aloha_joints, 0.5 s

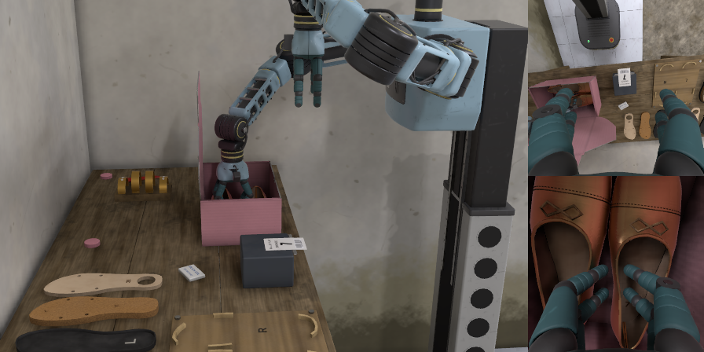R joints 80 23 -115 74 -91 60 -136, 507 -120 36, 0 0 -100, 99 17 0, 19, tips 19 -17 131, 19 18 131, -19 18 131, -19 -18 131. L joints 110 52 -78 124 116 -105 -17, 342 158 402, 0 0 -100, 6 100 0, 112, tips 19 66 131, 19 -66 131, -19 -66 131, -19 66 131. Torso joints 773. Base. Camera 473 1457 677, -3 -94 -33, -100 3 0
[1.914, 0.907, -1.369, 2.170, 2.021, -1.828, -0.288, 1.00, 0.019, 0.066, 0.131, 0.019, -0.066, 0.131, -0.019, -0.066, 0.131, -0.019, 0.066, 0.131, 1.403, 0.396, -2.005, 1.298, -1.596, 1.045, -2.367, 0.17, 0.019, -0.017, 0.131, 0.019, 0.018, 0.131, -0.019, 0.018, 0.131, -0.019, -0.018, 0.131, 0.773, 0.000, 0.000, 0.000]

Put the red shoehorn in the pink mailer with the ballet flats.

[1.913, 0.908, -1.370, 2.173, 2.019, -1.827, -0.287, 1.00, 0.019, 0.066, 0.131, 0.019, -0.066, 0.131, -0.019, -0.066, 0.131, -0.019, 0.066, 0.131, 1.562, 0.483, -1.989, 1.486, -1.543, 1.142, -2.308, 0.18, 0.019, -0.018, 0.131, 0.019, 0.018, 0.131, -0.019, 0.018, 0.131, -0.019, -0.018, 0.131, 0.774, 0.000, 0.000, 0.000]
